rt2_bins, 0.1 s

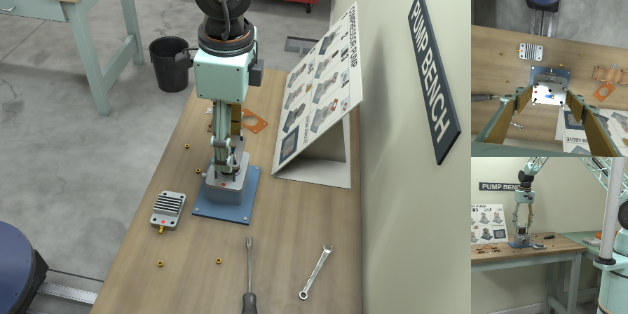R 912 170 157, 2 2 -100, 0 100 2, 92. Base. Camera 1027 -374 725, -12 67 -74, 98 20 2

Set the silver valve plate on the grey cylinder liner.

0 128 128 128 128 128 128 109 128 128 128
